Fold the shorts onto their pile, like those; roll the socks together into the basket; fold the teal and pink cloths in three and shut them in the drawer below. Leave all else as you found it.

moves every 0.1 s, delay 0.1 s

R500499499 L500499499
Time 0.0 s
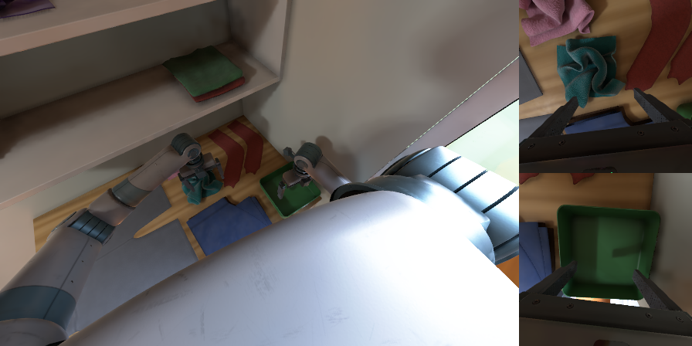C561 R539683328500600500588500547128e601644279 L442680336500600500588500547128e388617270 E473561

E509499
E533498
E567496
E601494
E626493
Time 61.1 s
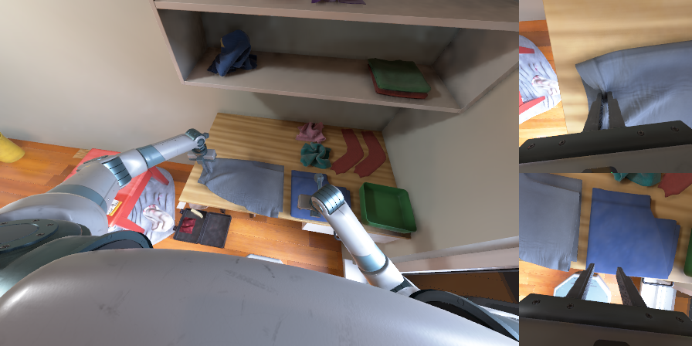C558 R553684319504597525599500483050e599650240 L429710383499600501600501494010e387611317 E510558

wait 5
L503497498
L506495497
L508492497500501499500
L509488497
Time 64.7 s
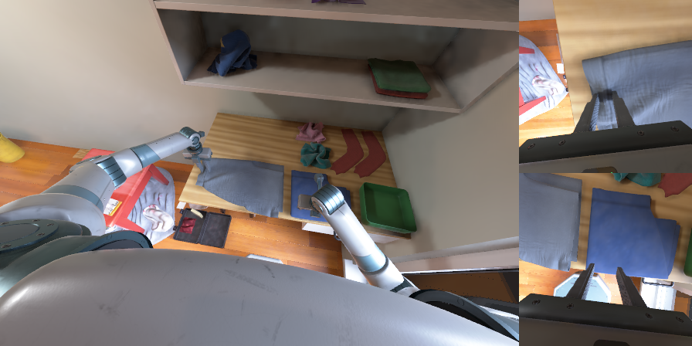C558 R553684319504597525599500483050e599650239 L424708384501600500600499493030e384609315 E510558

L496499500
L496498500
L495497500
L495495500500500500511
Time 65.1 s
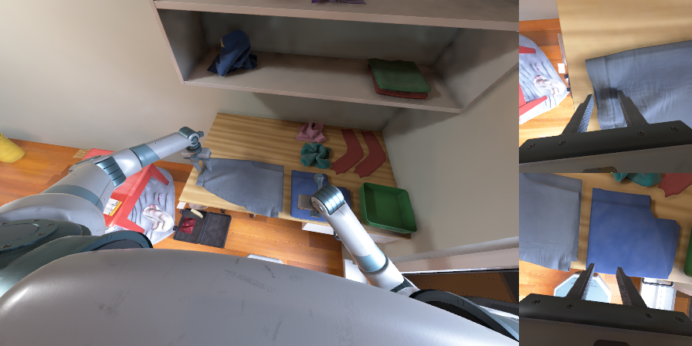C558 R553684319504597525599500483050e599650239 L422709384500600500600500493055e384609315 E510558

L496494500
L497492500
L498490499
L498488499
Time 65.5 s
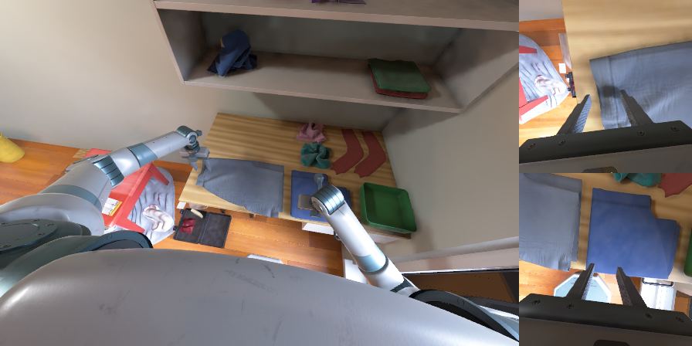C558 R553684319504597525599500483050e599650239 L421707384500600500600500493066e383608315 E510558

L498488499
L498489499
hold
L500496499
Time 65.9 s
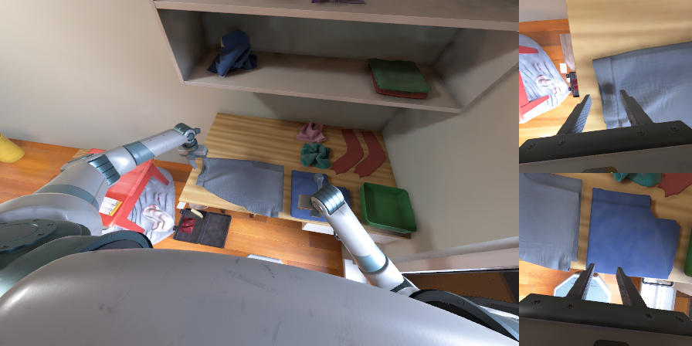C558 R553684319504597525599500483050e599650239 L420703384500600500600500493066e381606315 E510558

hold
hold
L502501499500499499500
L503504499500499498500
L504507498
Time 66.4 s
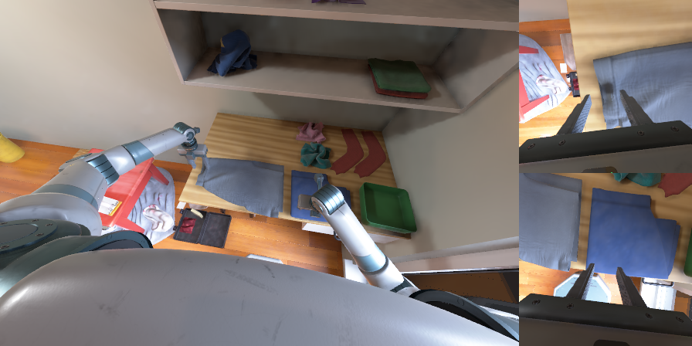C558 R553684319504597525599500483050e599650239 L420703384500600500600500493066e380606315 E510558

L505509498500500498500
L505509498500500497500
L505509498
L505508498501500497500
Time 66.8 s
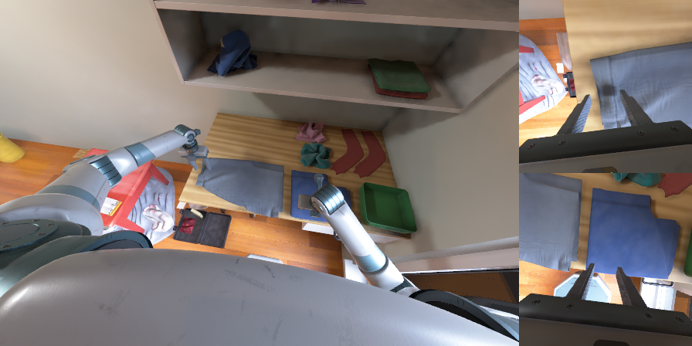C558 R553684319504597525599500483050e599650239 L421706384503600499600497494066e382608314 E510558

L505507498
L503504499
L502502499500499499500
hold
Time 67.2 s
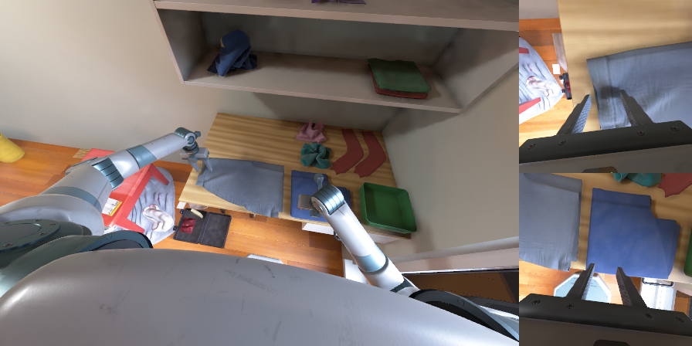C558 R553684319504597525599500483050e599650239 L422709384506600500600494494066e382609313 E510558

L500499499500500500500
hold
hold
L501500499
L501502499
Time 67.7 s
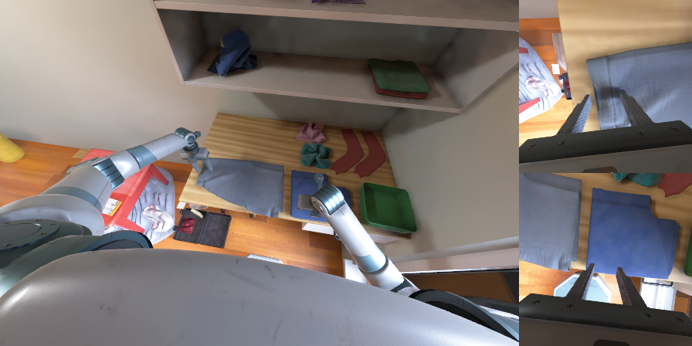C558 R553684319504597525599500483050e599650239 L422709384506600500600494494066e383610314 E510558

L501503499
L501503498
L501503498
L501504499
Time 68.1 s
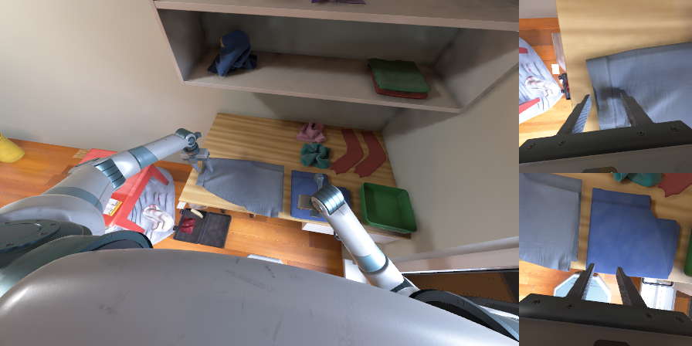C558 R553684319504597525599500483050e599650239 L422711384506600500600494494066e383610314 E510558

L501503499
hold
L501502499
hold
hold
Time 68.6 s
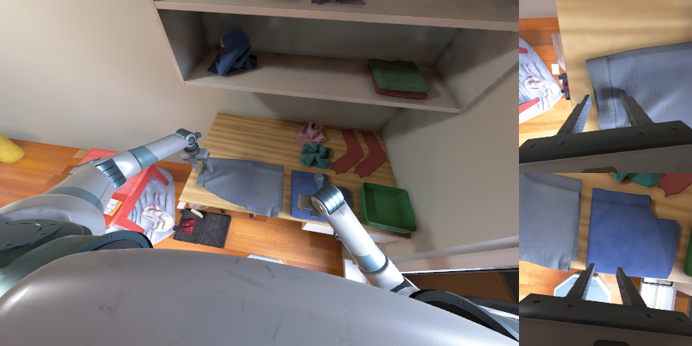C558 R553684319504597525599500483050e599650240 L422711384506600500600494494066e384610314 E510558

hold
L502502498500500500495
L503502498
L504502498500500499494
L504502498
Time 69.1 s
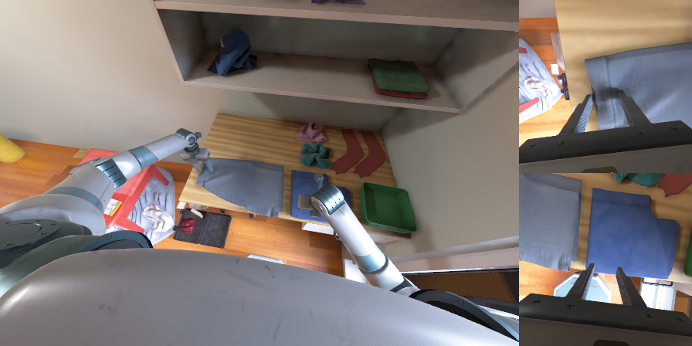C558 R553684319504597525599500483050e599650240 L423711384507600500600493494056e384610314 E510558

L504502498500500499495
L505503498
L505502498500500500495
L506502498500500499500
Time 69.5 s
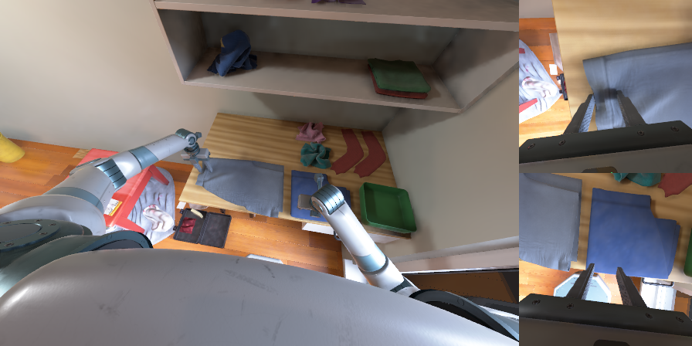C558 R553684319504597525599500483050e599650240 L424711384508600500599492494047e384611314 E510558

L505503498499500499495
L505503498
L504502498500500500495
L506502498500500499500
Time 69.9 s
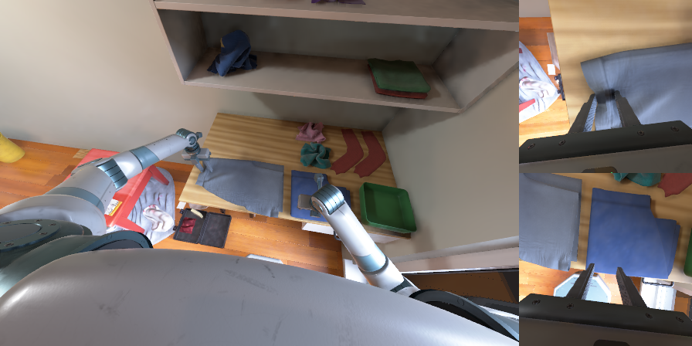C558 R553684319504597525599500483050e599650240 L425711384510600499599490494037e384611314 E510558

L505503498500500499495
L505503498
L504502498
hold
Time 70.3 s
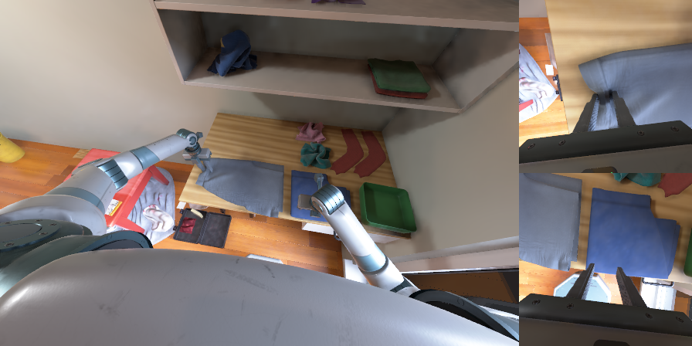C558 R553684319504597525599500483050e599650240 L426711384511599499599489494032e384611314 E510558

hold
hold
L502502498500500500494
L503503498
L504502498499500500490
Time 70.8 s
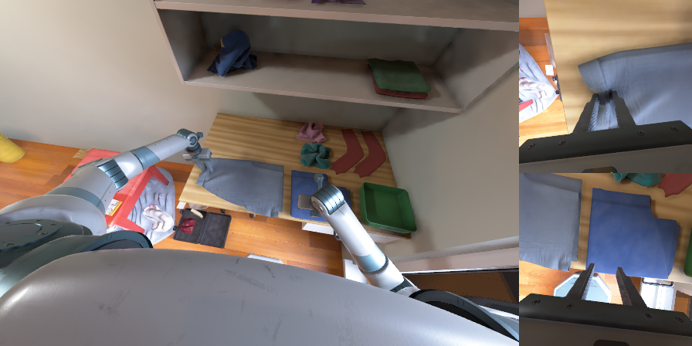C558 R553684319504597525599500483050e599650240 L427711384511599499599489494027e384611314 E510558

L503503498499500500500
L504503498499500499492
L504503498
L503503497500500499493
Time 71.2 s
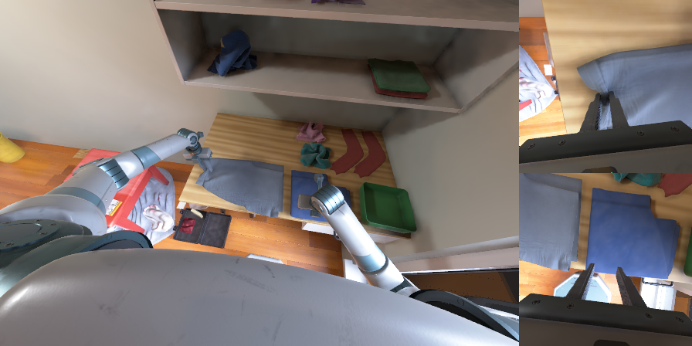C558 R553684319504597525599500483050e599650240 L428710384512599499599488494017e385611315 E510558

L504503497
L503504497500500500493
L504503497
L503503497499500500495
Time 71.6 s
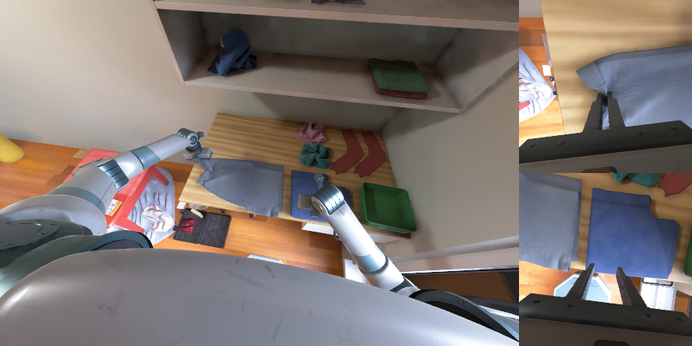C558 R553684319504597525599500483050e599650240 L429710384512599499599488494010e385611314 E510558

L503503496499500500495
L503503497
hold
hold
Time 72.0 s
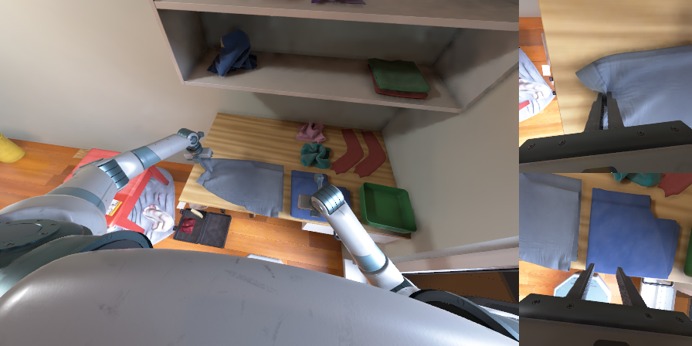C558 R553684319504597525599500483050e599650240 L429710384513599499599487494008e385611314 E510558

L502503497
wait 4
L504497498
L507495496500500501500
L510492496500501502500
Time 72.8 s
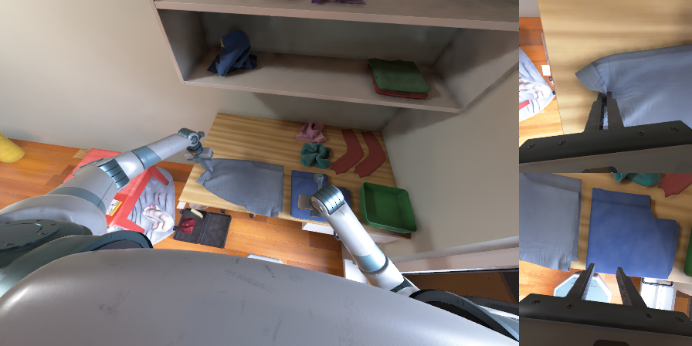C558 R553684319504597525599500483050e599650239 L430709384512599499599488494007e385611314 E510558

L512489496500501503500
L514486497
L514484497500501502500
L513484497500501502500
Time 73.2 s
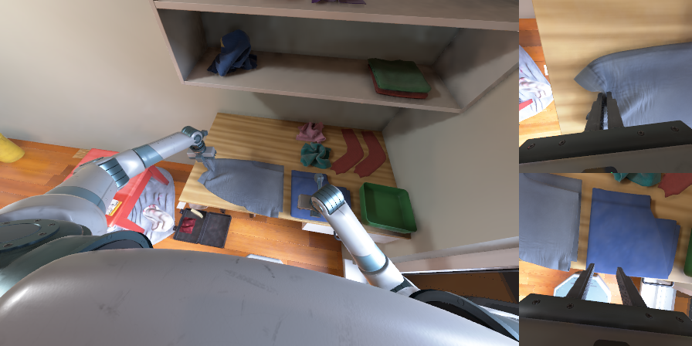C558 R553684319504597525599500483050e599650239 L434706383510600499599490493007e385611315 E510558

L512484497500501503500
L511486497
L509488498500500502500
L506492498500500502500
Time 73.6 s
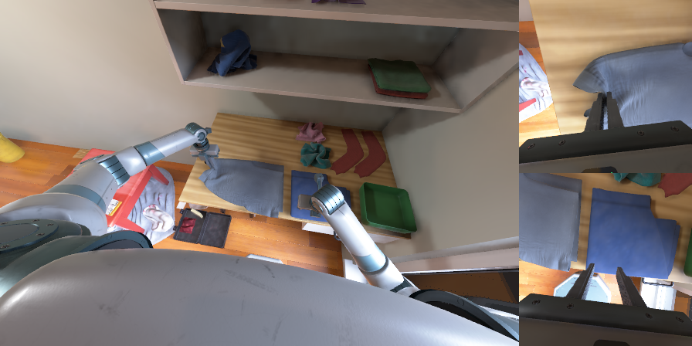C558 R553684319504597525599500483050e599650239 L438701382507600499599493492007e386610316 E510558

hold
hold
hold
hold
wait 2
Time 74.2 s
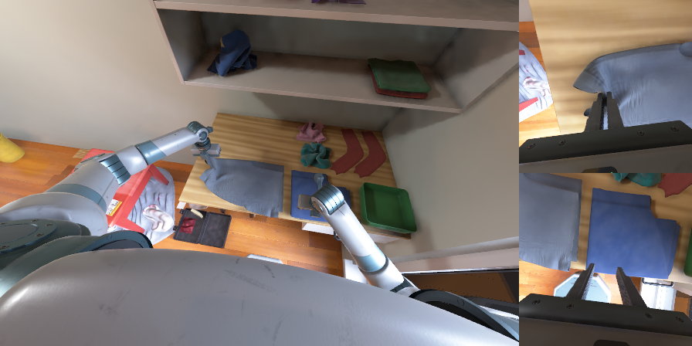C558 R553684319504597525599500483050e599650239 L439700382505600499600494492007e386609317 E510558

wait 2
L506494498502501501500
L513488498503501503500
L519481497503501504500
L524477497503501504500
L526474497503501504500
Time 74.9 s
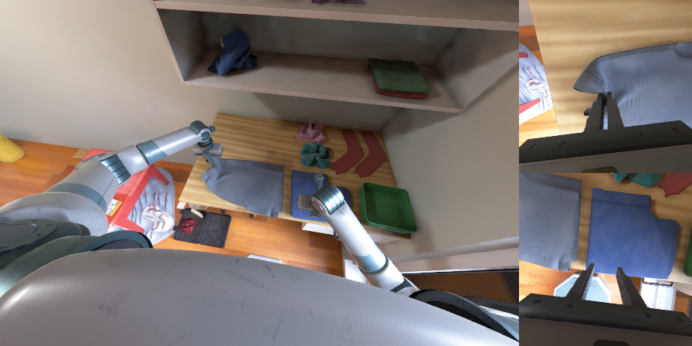C558 R553684319504597525599500483050e599650239 L442697382503600501600497491007e387609318 E510558

L528473497503502504500
L528473496502501505500
L529474496502501505500
L528473496503501505500
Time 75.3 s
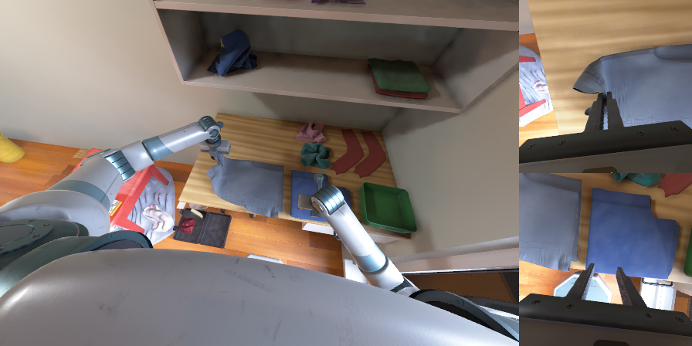C558 R553684319504597525599500483050e599650239 L451688381498600505599502489007e390608321 E510558

L529472496503502504500
L528470496503502505500e519493517
L529470495503502505500e522492518
L529471495503502505500
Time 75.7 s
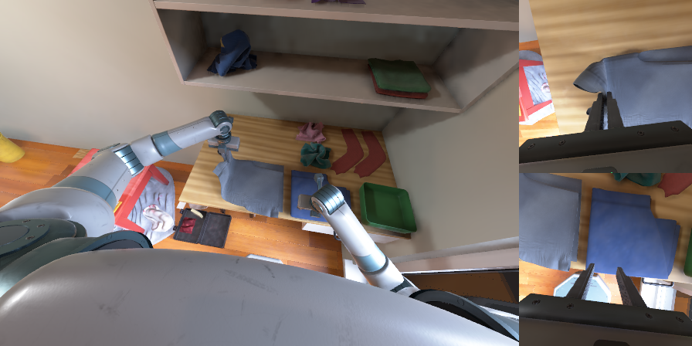C558 R553684319504597525599500483050e599650239 L461679380493599508599508488007e396607326 E510558

L530473495503502505500
L529478495502502505500
L528484495502502505500
L527492496503501504500
